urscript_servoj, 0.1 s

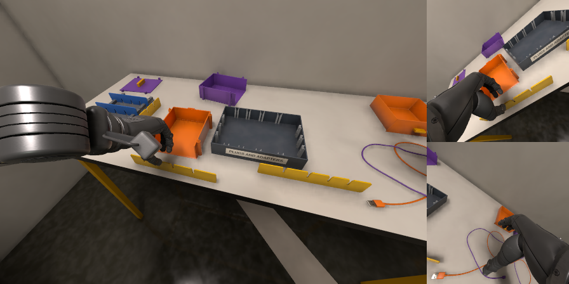R joints 141 80 -87 116 -100 93 -133, 476 -398 173, 9 -2 -100, 96 -25 9, 96, tips 15 -12 123, 21 106 124, 4 106 125, -13 107 122, -28 104 102. L joints 118 59 -79 138 -109 84 -111, 454 167 71, 10 -2 -100, -98 18 -10, 22, tips 15 -28 124, 24 -66 126, 6 -65 125, -10 -40 66, -21 -39 60. Torso joints 115. Base. Camera 223 9 362, 69 10 -72, 11 -99 -3
servoj([2.4597, 1.3969, -1.5169, 2.0241, -1.7536, 1.6270, -2.3232]) # right
rq_move(0) # right
set_thumb([0.015, -0.012, 0.123]) # right
set_index([0.021, 0.106, 0.124]) # right
set_middle([0.004, 0.106, 0.125]) # right
set_ring([-0.013, 0.107, 0.122]) # right
set_little([-0.028, 0.104, 0.102]) # right
servoj([2.0675, 1.0381, -1.3791, 2.4026, -1.9076, 1.4650, -1.9370]) # left
rq_move(195) # left
set_thumb([0.015, -0.028, 0.124]) # left
set_index([0.024, -0.066, 0.126]) # left
set_middle([0.006, -0.065, 0.125]) # left
set_ring([-0.010, -0.040, 0.066]) # left
set_little([-0.021, -0.039, 0.060]) # left
set_torso([0.115])
set_base([0.000, 0.000, 0.0000])

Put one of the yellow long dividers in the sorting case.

servoj([2.0423, 1.0470, -1.3926, 2.4166, -1.9419, 1.4514, -1.9291]) # left
rq_move(219) # left
set_thumb([0.015, -0.033, 0.124]) # left
set_index([0.024, -0.061, 0.126]) # left
set_middle([0.006, -0.060, 0.125]) # left
set_ring([-0.010, -0.041, 0.066]) # left
set_base([0.000, 0.000, 0.0003])
